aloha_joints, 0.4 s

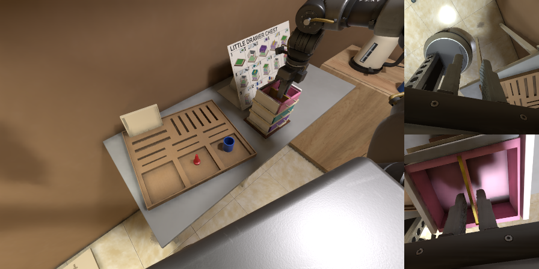R joints 116 61 -129 86 -75 14 100, 492 -549 176, 0 0 -100, 22 -98 0, 16. L joints 151 52 -134 125 -77 32 -147, 399 384 347, 0 0 -100, 87 -50 0, 26. Torso joints 823. Base. Camera 118 -32 641, 55 -26 -79, -42 -91 0
[2.633, 0.905, -2.336, 2.184, -1.352, 0.561, -2.566, 0.23, 2.030, 1.063, -2.254, 1.504, -1.313, 0.239, 1.745, 0.14, 0.823, 0.000, 0.000, 0.000]

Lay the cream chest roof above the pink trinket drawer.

[2.630, 0.904, -2.337, 2.181, -1.351, 0.560, -2.569, 0.23, 2.095, 1.026, -2.221, 1.514, -1.397, 0.277, 1.721, 0.51, 0.823, 0.000, 0.000, 0.000]
